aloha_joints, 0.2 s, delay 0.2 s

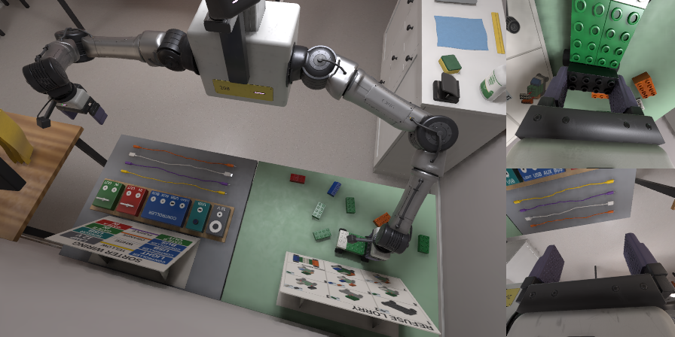R joints -1 87 29 126 104 -114 39, 315 -450 435, 0 0 -100, 0 -100 0, 94. L joints 69 72 -101 84 86 -58 -82, 446 547 68, 0 0 -100, -100 9 0, 62. Torso joints 378. Camera 689 230 1110, -40 -16 -90, -23 97 -7
[1.196, 1.255, -1.770, 1.460, 1.509, -1.010, -1.427, 0.66, -0.022, 1.511, 0.508, 2.207, 1.823, -1.994, 0.673, 1.00, 0.378]

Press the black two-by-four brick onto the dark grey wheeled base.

[1.217, 1.234, -1.837, 1.439, 1.525, -0.964, -1.427, 0.56, -0.022, 1.512, 0.508, 2.207, 1.824, -1.995, 0.674, 1.00, 0.377]
